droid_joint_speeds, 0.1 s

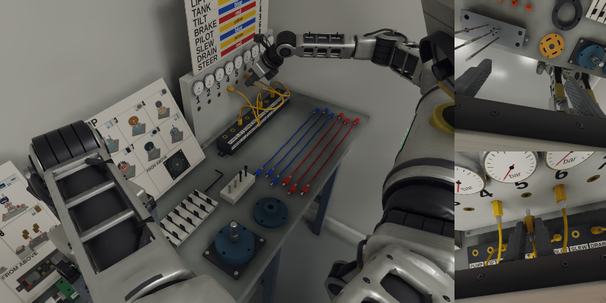R joints 75 54 -76 80 61 -57 -145, 633 -349 176, 61 -2 -79, -5 -100 -1, 15. L joints -16 118 21 100 117 -89 19, 387 406 317, 0 0 -100, 0 -100 0, 110. Torso joints 435. Base. Camera 117 502 735, 45 -60 -67, -82 -57 -4

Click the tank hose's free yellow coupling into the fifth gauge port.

[-0.02, -0.10, -0.03, -0.16, -0.08, 0.10, -0.12, 1.00, 0.01, 0.00, 0.00, 0.01, 0.00, 0.00, 0.01, 0.00, 0.000, 0.000, 0.000, 0.00]
